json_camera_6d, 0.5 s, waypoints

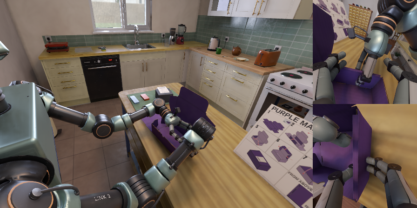R 148 227 754, -11 56 82, 58 71 -40, 5, tips 0 -12 145, 12 10 144, -12 10 145. L 147 157 718, 56 62 -55, -76 14 -63, 89, tips 0 54 146, 12 -52 147, -12 -52 147. Base. Camera 1473, 3 -85 -52
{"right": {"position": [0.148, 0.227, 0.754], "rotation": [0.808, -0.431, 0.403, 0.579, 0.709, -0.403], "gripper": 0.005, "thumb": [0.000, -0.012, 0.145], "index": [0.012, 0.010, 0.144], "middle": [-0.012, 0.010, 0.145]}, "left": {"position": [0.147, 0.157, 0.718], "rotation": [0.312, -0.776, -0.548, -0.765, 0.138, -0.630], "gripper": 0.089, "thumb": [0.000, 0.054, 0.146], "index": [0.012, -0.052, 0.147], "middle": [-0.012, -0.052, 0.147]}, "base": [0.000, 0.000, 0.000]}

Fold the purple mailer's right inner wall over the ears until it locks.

{"right": {"position": [0.148, 0.228, 0.755], "rotation": [0.808, -0.428, 0.404, 0.578, 0.711, -0.402], "gripper": 0.000, "thumb": [0.000, 0.002, 0.138], "index": [0.012, 0.000, 0.140], "middle": [-0.012, -0.003, 0.140]}, "left": {"position": [0.147, 0.156, 0.720], "rotation": [0.312, -0.776, -0.548, -0.765, 0.137, -0.630], "gripper": 0.090, "thumb": [0.000, 0.054, 0.145], "index": [0.012, -0.053, 0.147], "middle": [-0.012, -0.053, 0.147]}, "base": [0.000, 0.000, 0.000]}
